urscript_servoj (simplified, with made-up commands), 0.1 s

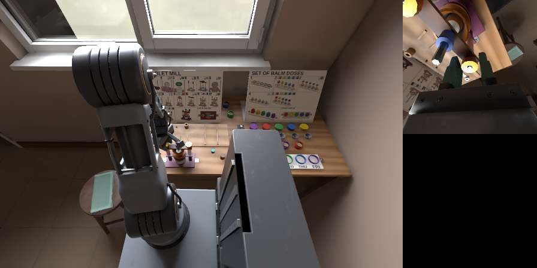R joints 81 21 134 0 25 123, 111 -316 894, 0 0 -100, 41 91 0, 33. Torso joints 529. Base. Head -89 54. Camera -59 94 1547, 1 -58 -81, -100 -2 0
servoj([1.4090, 0.3660, 2.3424, 0.0001, 0.4314, 2.1523])
rq_move(165)
set_torso([0.529])
set_base([0.000, 0.000, 0.0000])
set_head([-1.5496, 0.9479])

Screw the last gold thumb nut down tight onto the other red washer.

servoj([1.4101, 0.3662, 2.3423, 0.0024, 0.4316, 1.6867])
set_base([0.000, 0.000, -0.0001])
